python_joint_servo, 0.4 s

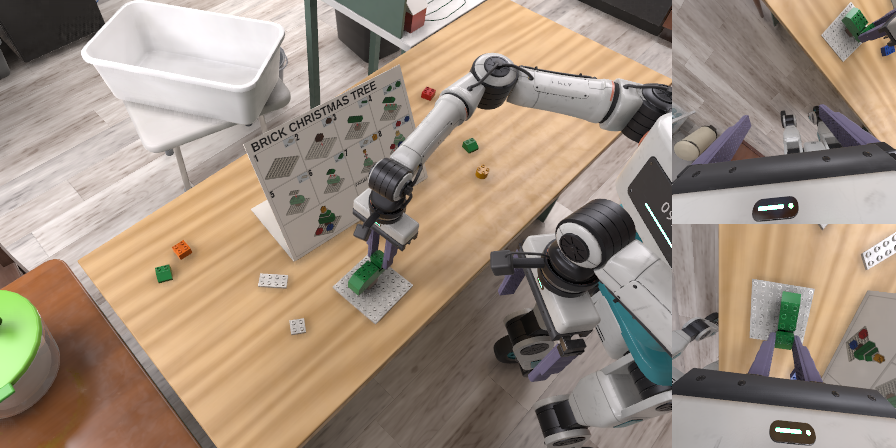R joints 96 22 -103 67 -81 83 5, 572 -151 73, 0 0 -100, 63 -78 0, 31. L joints 127 32 -99 96 -58 97 -117, 420 132 289, 0 0 -100, 0 -100 0, 128. Torso joints 374. Base. Camera 738 399 1001, -7 -57 -82, -99 13 0
right.servo_j([1.679, 0.391, -1.790, 1.171, -1.408, 1.452, 0.083])
right.gripper.move(0.031)
left.servo_j([2.210, 0.557, -1.734, 1.669, -1.018, 1.700, -2.037])
left.gripper.move(0.128)
torso.move(0.374)
base.move(0.000, 0.000, 0.000)

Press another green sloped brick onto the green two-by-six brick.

right.servo_j([1.668, 0.387, -1.793, 1.163, -1.413, 1.441, 0.077])
right.gripper.move(0.000)
